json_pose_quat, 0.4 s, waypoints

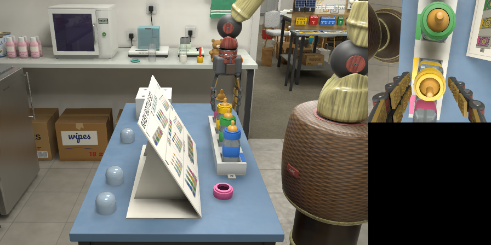R 365 -214 142, 0 0 -100, 98 -19 0, 67. Base. Camera 924 867 578, -32 -86 -39, -94 35 1
{"arm": {"position": [0.365, -0.214, 0.142], "rotation": [0.002, 0.771, 0.637, 0.001], "gripper": 0.067}, "base": [0.000, 0.000, 0.000]}

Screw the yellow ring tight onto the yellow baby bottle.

{"arm": {"position": [0.365, -0.215, 0.142], "rotation": [0.001, 0.671, 0.742, 0.002], "gripper": 0.041}}
